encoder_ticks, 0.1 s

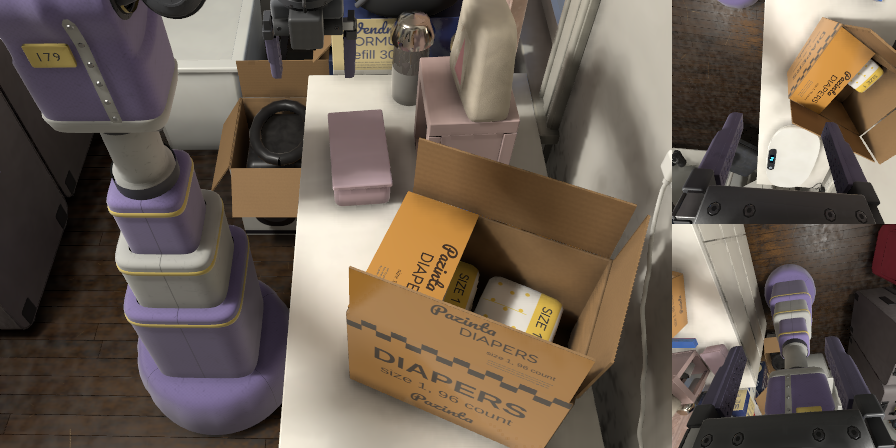R joints 132 3 -113 58 -46 97 -131, 379 2 510, 0 0 -100, 0 -100 0, 68. L joints 19 128 -4 100 129 -98 5, 233 354 513, 0 0 -100, 0 100 0, 68. Torso joints 495. Camera 793 414 987, -59 -5 -81, -3 100 -4
3553,2087,766,2709,1519,3150,561,68,2260,3510,2008,3180,3519,934,2108,68,495

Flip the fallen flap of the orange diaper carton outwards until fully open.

3552,2086,766,2708,1519,3151,560,68,2265,3509,1989,3176,3517,949,2150,68,495
